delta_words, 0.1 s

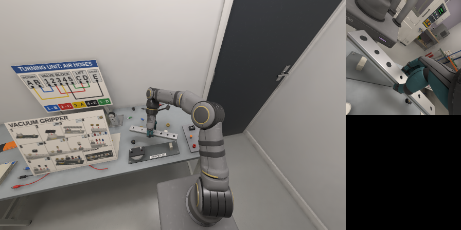R -111 541 380, 0 100 1, -25 1 -97, 27, tips 13 19 104, 18 58 106, 3 59 105. Base. Camera 1518, 0 72 69, 100 0 0

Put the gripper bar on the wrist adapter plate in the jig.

R near 26 ccw 12 close 15t501517496i499489497m500495498
